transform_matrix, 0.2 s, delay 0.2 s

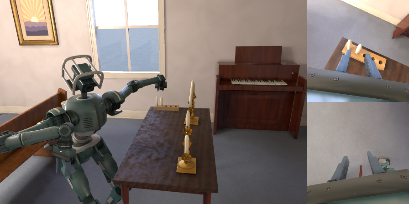R 367 -390 232, 5 -30 -95, -98 -19 1, 47. L -71 915 234, -48 51 -71, 73 68 -1, 35. Base. Camera 1345 -838 930, -61 71 -34, 76 64 -3
right matrix: 0.184 -0.982 0.050 0.367 -0.935 -0.191 -0.300 -0.390 0.304 0.008 -0.953 0.232; gripper: 0.047
left matrix: -0.486 0.729 -0.482 -0.071 0.524 0.684 0.508 0.915 0.700 -0.006 -0.714 0.234; gripper: 0.035
base: 0.000 0.000 0.000

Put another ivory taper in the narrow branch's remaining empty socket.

right matrix: 0.184 -0.982 0.050 0.367 -0.934 -0.191 -0.300 -0.390 0.304 0.009 -0.952 0.232
left matrix: -0.503 0.708 -0.496 -0.080 0.504 0.707 0.497 0.926 0.702 0.000 -0.712 0.234
